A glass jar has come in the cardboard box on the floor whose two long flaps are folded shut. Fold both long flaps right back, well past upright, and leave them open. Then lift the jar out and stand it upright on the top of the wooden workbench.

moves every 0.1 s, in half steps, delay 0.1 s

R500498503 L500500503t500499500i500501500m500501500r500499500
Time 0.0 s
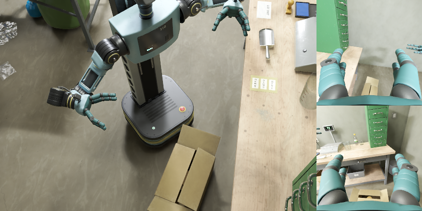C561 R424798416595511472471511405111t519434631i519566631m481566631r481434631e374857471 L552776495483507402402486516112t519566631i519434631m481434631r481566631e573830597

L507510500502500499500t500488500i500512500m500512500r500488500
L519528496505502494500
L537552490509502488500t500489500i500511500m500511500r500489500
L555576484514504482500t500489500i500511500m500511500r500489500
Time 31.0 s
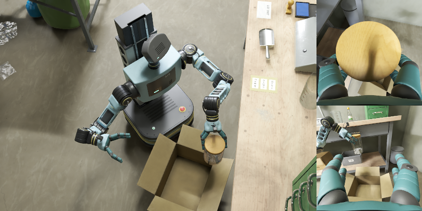C561 R424894416595511472471511405111t519434631i519566631m481566631r481434631e374953470 L536902419503573431400500495092t519553631i519444632m481450632r481547631e557907514

R501446504e500448500 L501442504e500448500
R500446503e500448500 L501444504e500448500
R501448502e501450502 L500446503e500450500
R500446503e500448500 L500444503e500446500
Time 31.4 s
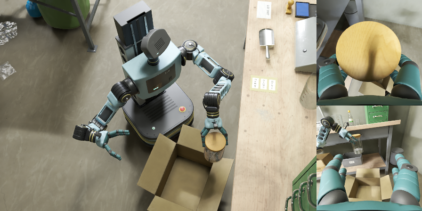C561 R424884416595511472471511405111t519434631i519566631m481566631r481434631e374944470 L536893419503573431400500495092t519553631i519444632m481450632r481547631e557898514

R500448503e500450500 L498444504e500448500
R500448503e500450500 L501444504e500448500
R500448503e500450500 L501446504e500450500
R500448503e500450500 L501446504e500450500
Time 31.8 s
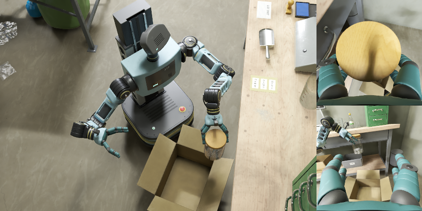C561 R424876416595511472471511405111t519434631i519566631m481566631r481434631e374935470 L536884419503573431400500495092t519553631i519444632m481450632r481547631e557889514

R500448503e500450500 L500446503e499450498
R500448503e501450502 L500446503e499450498
R500446503e500448500 L500442503e499446498
R501446504e500448500 L499444506e500448500
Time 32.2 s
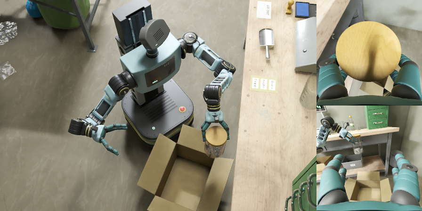C561 R424867416595511472471511405111t519434631i519566631m481566631r481434631e374926470 L536875419503573431400500495092t519553631i519444632m481450632r481547631e557880514

R501446504e500450500 L499444506e500448500
R501448504e501450502 L501446504e500450500
R501446502e500448500 L501444504e499448498
R501446502e500446500 L500442503e499446498
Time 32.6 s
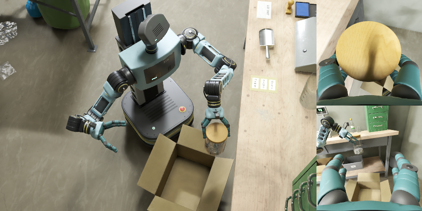C561 R424858416595511472471511405111t519434631i519566631m481566631r481434631e374918470 L536867419503573431400500495092t519553631i519444632m481450632r481547631e557872514

R500444503e500446500 L498440504e499444498
R500444503e500446500 L500440503e500444500
R500446503e500448500 L501442504e500446500
R501448504e500450500 L501446504e500448500
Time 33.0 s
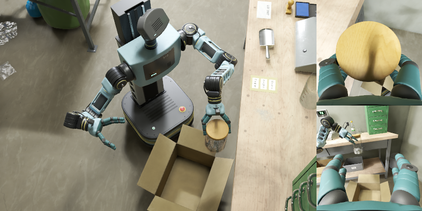C561 R424849416595511472471511405111t519434631i519566631m481566631r481434631e374908470 L536857419503573431400500495092t519553631i519444632m481450632r481547631e557862514

R501450504e500452500 L501448504e500452500
R501448504e500450500 L501446504e499452498
R500446503e500448500 L501444504e499448498
R500444503e500446500 L499444506e500446500
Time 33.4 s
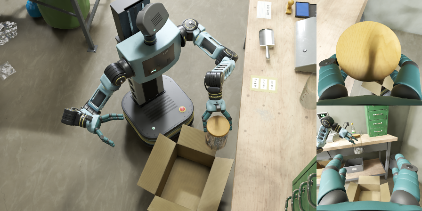C561 R424841416595511472471511405111t519434631i519566631m481566631r481434631e374900470 L536849419503573431400500495092t519553631i519444632m481450632r481547631e557854514

R500444503e500446500 L499442506e500446500
R501446504e501448502 L499444506e500448500
R501452504e504452505 L501448504e500450500
R501460504e505458506 L500458503e501456502
